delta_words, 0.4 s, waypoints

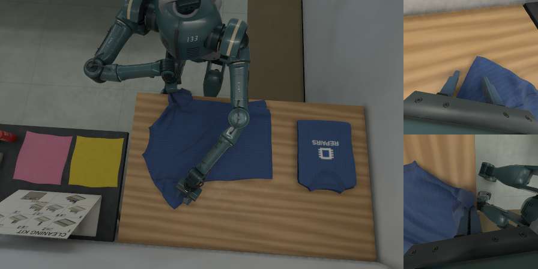R -150 1109 478, -1 100 0, -10 0 99, 3. L -103 1211 -49, -33 81 -49, -83 -1 56, 50. Base. Camera 2018, -1 98 22, 100 1 0

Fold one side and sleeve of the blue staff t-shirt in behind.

R right 0 tipaway 0 close 2 L left 1 down 19 near 3 B500500500
